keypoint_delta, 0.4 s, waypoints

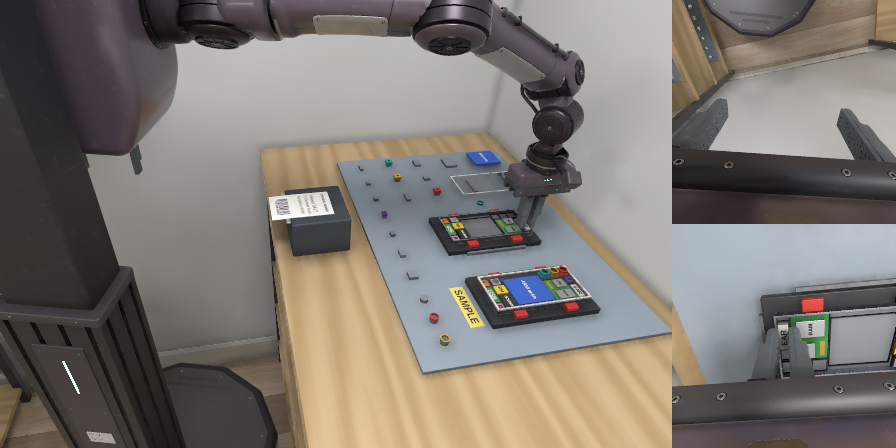R 383 545 753, 0 100 0, -98 0 -20, 9. L -480 538 917, 0 100 0, -100 0 9, 110. Base. Camera 588, 1 60 80, 100 -2 0

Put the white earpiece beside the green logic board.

R500500499516500504483500497 L500500500500500499500500499 B500500500
